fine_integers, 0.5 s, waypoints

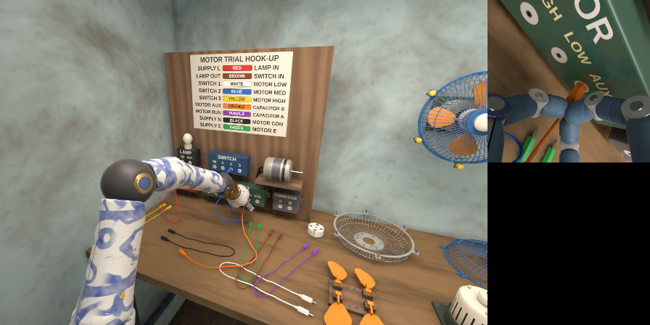R 707 -17 80, 76 -6 -65, 26 -89 39, 0, tips 0 -9 134, 3 3 130, -9 6 134. Base. Camera -65 -306 547, 88 35 -33, 37 -93 2
70666,-1686,7993,25771,5924,11650,1,0,-920,13351,333,259,12965,-889,577,13362,0,0,0

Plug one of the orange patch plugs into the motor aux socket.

71739,-1593,8181,25695,5883,11767,2148,0,1403,11238,-1794,-1084,10462,1891,-1083,10174,12,1,-1
